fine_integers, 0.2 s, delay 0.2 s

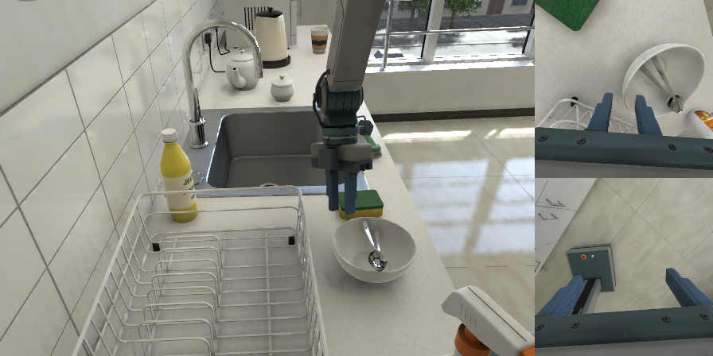R 450 -379 1277, 0 0 -100, 0 -100 0, 110. L 403 474 1010, -29 26 -92, -95 3 31, 30. Camera 43 1000 1487, 61 -57 -55, -70 -71 -4
45040,-37873,127705,31415,4,-25,11000,40311,47390,101032,20795,-22249,-6101,2962

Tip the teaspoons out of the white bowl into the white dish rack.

45077,-37796,127712,31412,2,-14,11000,38980,48749,96621,20786,-22257,-6103,2962
